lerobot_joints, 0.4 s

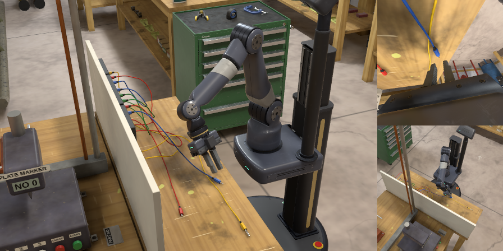R joints -22 26 92 38 70 -109, 389 271 58, -25 52 -82, -90 -43 1, 18. Torso joints 426. Base. Camera 890 1478 1051, -27 -80 -53, -94 33 -3
{"j1.pos": -22.0, "j2.pos": 25.7, "j3.pos": 91.7, "j4.pos": 37.6, "j5.pos": 70.2, "j6.pos": -108.8, "grip.pos": 17, "t1.pos": 425.7, "forward.pos": 0.0, "left.pos": 0.0, "turn_left.pos": 0.0}

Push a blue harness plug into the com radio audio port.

{"j1.pos": -25.4, "j2.pos": 26.9, "j3.pos": 94.2, "j4.pos": 40.1, "j5.pos": 64.0, "j6.pos": -107.1, "grip.pos": 8, "t1.pos": 425.7, "forward.pos": 0.0, "left.pos": 0.0, "turn_left.pos": 0.0}
